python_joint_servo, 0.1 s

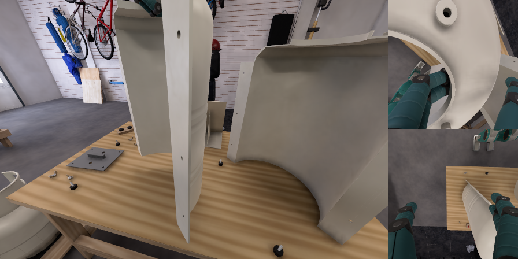R joints -11 143 3 87 -37 76 88, 388 -469 1139, 0 0 -100, 0 100 0, 126, tips 0 -75 146, 12 74 147, -12 74 147. L joints 122 53 -99 74 -58 79 -5, 553 135 1154, 14 -15 -98, 66 -72 21, 69, tips 0 96 133, 12 10 130, -12 10 130. Torso joints 486. Base. Head 8 28. Camera 199 13 1071, 87 12 -47, 14 -99 0
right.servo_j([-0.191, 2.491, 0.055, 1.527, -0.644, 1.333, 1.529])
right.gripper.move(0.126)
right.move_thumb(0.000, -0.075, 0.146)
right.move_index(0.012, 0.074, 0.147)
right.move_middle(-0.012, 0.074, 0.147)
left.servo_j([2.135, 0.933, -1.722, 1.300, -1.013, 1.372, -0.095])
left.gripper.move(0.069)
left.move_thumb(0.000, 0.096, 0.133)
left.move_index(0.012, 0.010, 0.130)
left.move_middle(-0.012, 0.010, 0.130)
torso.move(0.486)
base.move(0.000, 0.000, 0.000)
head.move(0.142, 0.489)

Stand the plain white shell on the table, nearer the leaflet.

right.servo_j([-0.194, 2.490, 0.055, 1.528, -0.644, 1.332, 1.529])
left.servo_j([2.154, 0.912, -1.742, 1.293, -1.018, 1.364, 0.043])
left.gripper.move(0.053)
left.move_index(0.012, 0.014, 0.126)
left.move_middle(-0.012, 0.015, 0.125)
head.move(0.145, 0.488)
